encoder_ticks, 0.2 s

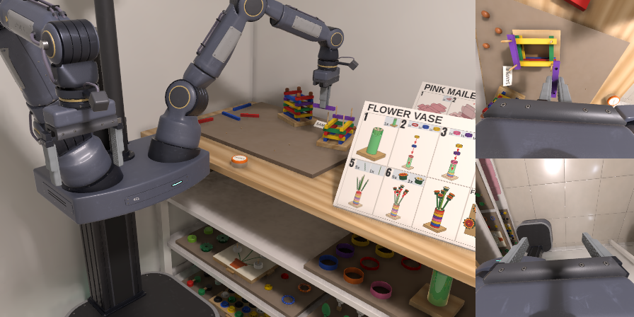R joints 4 10 2 88 -21 82 0, 428 -318 1089, 0 0 -100, 0 -100 0, 110. L joints 26 21 -43 77 6 69 -56, 283 625 988, -1 -1 -100, 19 -98 0, 11. Torso joints 494. Base. Camera 1147 -650 1426, -65 65 -39, 70 71 0
2097,2161,2067,3048,1814,2979,2051,110,2346,2282,1558,2929,2113,2837,1416,11,494,0,0,2048

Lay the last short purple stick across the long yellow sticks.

2097,2160,2067,3048,1814,2980,2051,110,2366,2352,1569,2830,2154,2871,1472,9,494,0,0,2048
